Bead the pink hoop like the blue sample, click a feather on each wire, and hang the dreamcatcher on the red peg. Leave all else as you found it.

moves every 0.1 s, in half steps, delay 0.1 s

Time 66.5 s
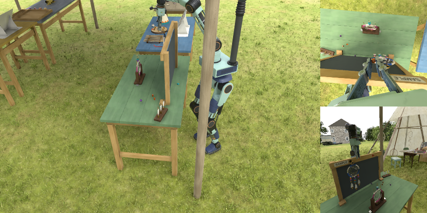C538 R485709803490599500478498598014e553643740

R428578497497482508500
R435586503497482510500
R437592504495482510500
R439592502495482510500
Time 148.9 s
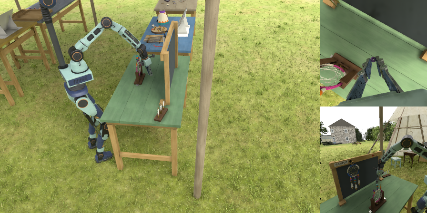C538 R460795762518596520566503425018e382669751

R449452527511466493500
R451452527513464493500
R451452525513464493500
R451452525513464493500
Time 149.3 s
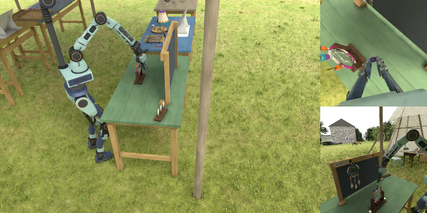C538 R449785767518593532583504444018e375657742

R449452527513464493500
R449452527513464493500
R449452527513464493500
R451452525513466493500
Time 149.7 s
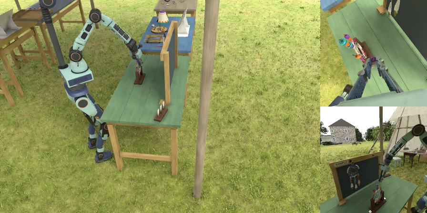C538 R438774772513588545595502468018e368650734

R458460522511470493500
R466468519509476495500
R481482512504486498500
R493494505502494500500
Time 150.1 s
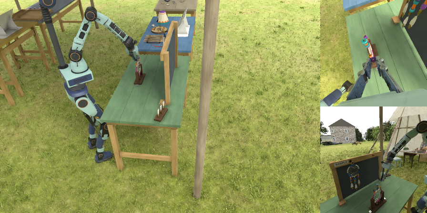C538 R431767776509585552599499485018e363646731

R500500502
R500500500
hold
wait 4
R498506520
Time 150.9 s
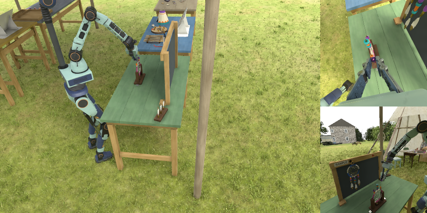C538 R431767776508585552599500485018e363646731

R496510538
R496514540
R497514528
R496516516
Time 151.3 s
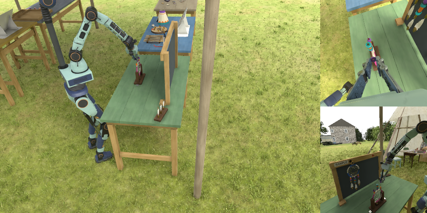C538 R430769783508585552599500485018e364648733

R497518506
R500526500
R502532498
R502530500
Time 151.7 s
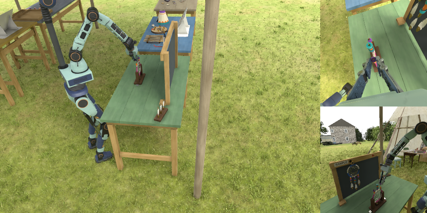C538 R429773784508585552599500485018e366649734

R500524500
R500514498
hold
hold
